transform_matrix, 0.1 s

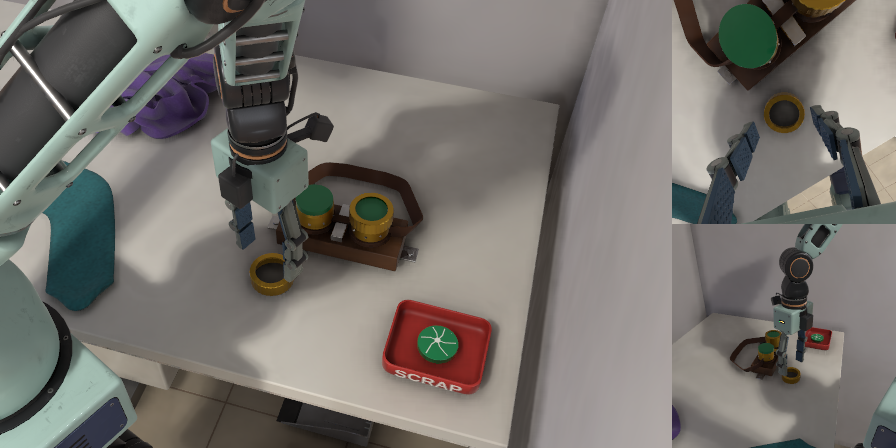R 373 -8 63, -1 0 -100, 2 -100 0, 70. Base. Camera -31 -460 816, 50 42 -76, 65 -76 1
matrix: 1.000 0.016 -0.006 0.373 0.016 -1.000 -0.004 -0.008 -0.006 0.004 -1.000 0.063; gripper: 0.070
base: 0.000 0.000 0.000

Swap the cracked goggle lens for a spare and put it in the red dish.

matrix: 1.000 0.017 -0.006 0.373 0.017 -1.000 -0.005 -0.009 -0.006 0.005 -1.000 0.058
